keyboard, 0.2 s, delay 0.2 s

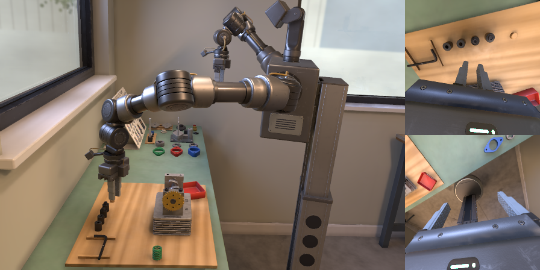R 91 260 1609, 0 100 0, 22 0 98, 110. L -262 564 1069, 0 100 0, 36 0 93, 21. Base. Camera 1533, 2 30 95, 100 -6 0

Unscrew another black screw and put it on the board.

L> d37 r24 s11 e20
